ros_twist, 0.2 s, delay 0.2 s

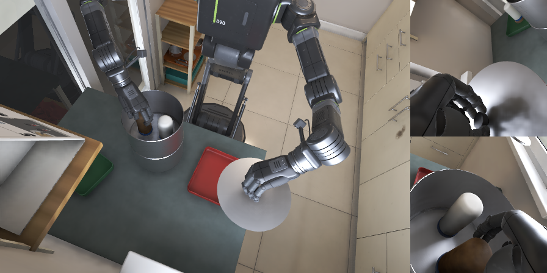R 506 -183 265, 0 0 -100, 50 87 0, 56, tips 16 11 125, 24 82 126, 6 82 125, -10 41 61, -21 40 55. L 660 251 363, 30 3 -95, -37 93 -9, 16, tips 13 -32 124, 21 -63 125, 4 -64 125, -12 -59 122, -28 -61 109. Base. Camera 925 129 1028, -48 -8 -87, -33 94 9

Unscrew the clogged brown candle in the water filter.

right_twist: {linear: {x: 0.001, y: -0.001, z: -0.002}, angular: {x: 0.00, y: 0.03, z: -1.39}}
right_gripper: {position: 0.056}
right_thumb: {thumb_x: 0.000, thumb_y: 0.000, thumb_z: 0.000}
right_index: {index_x: 0.000, index_y: 0.000, index_z: 0.000}
right_middle: {middle_x: 0.000, middle_y: 0.000, middle_z: 0.000}
right_ring: {ring_x: 0.000, ring_y: 0.000, ring_z: 0.000}
right_little: {little_x: 0.000, little_y: 0.001, little_z: 0.005}
left_twist: {linear: {x: 0.002, y: 0.002, z: -0.001}, angular: {x: 0.00, y: 0.00, z: 0.00}}
left_gripper: {position: 0.001}
left_thumb: {thumb_x: 0.000, thumb_y: 0.000, thumb_z: 0.000}
left_index: {index_x: 0.000, index_y: 0.000, index_z: 0.000}
left_middle: {middle_x: 0.000, middle_y: 0.000, middle_z: 0.000}
left_ring: {ring_x: 0.000, ring_y: 0.000, ring_z: 0.000}
left_little: {little_x: 0.000, little_y: 0.000, little_z: 0.000}
cmd_vel: {linear: {x: 0.000, y: 0.000}, angular: {z: 0.00}}
